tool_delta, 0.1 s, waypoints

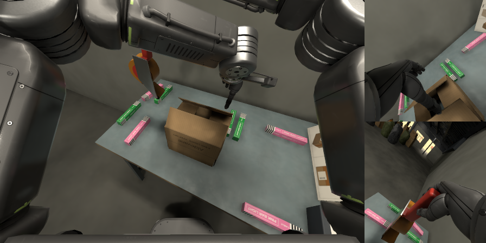R -115 144 458, -22 97 13, -88 -26 40, 16, tips 14 24 105, 20 52 105, 6 53 105, -8 36 47, -18 35 43. L 159 289 350, 1 100 2, -42 2 -91, 81, tips 12 11 103, 17 -89 104, 3 -90 106, -11 -90 102, -24 -87 86. Base. Head 0 50. Camera 656, 0 77 64, 100 0 0

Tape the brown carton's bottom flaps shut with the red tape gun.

R501491534499500499485t503538480i497484493m498479486r501498500l501499501 L499501536500500501500t500501500i501499500m500500500r499500500l500499499 B500500500 E498500
